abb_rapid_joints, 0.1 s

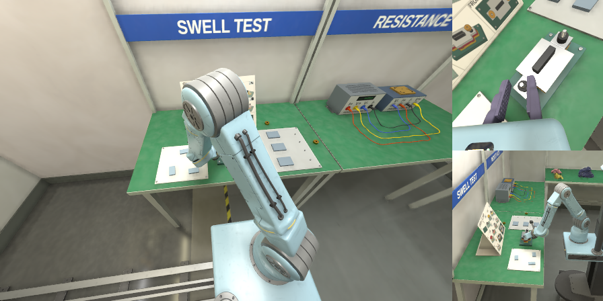R joints -40 34 -7 127 -102 59 -39, 501 115 78, 59 -58 -57, -70 -71 0, 28. Torso joints 458. Base. Head -8 50. Camera 16 174 636, 64 -9 -76, -13 -99 0
MoveAbsJ [-39.9,33.8,-6.8,127.4,-102.2,58.9,-39.2], vmax, fine, tool0;
g_MoveTo 28.1;
Set_torso [458.0];
Set_base [0.0,0.0,0.0];
Set_head [-7.7,49.7];

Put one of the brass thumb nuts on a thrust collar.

MoveAbsJ [-38.2,27.7,-6.9,125.8,-95.7,58.2,-49.8], vmax, fine, tool0;
g_MoveTo 38.1;
Set_base [0.0,0.1,0.0];
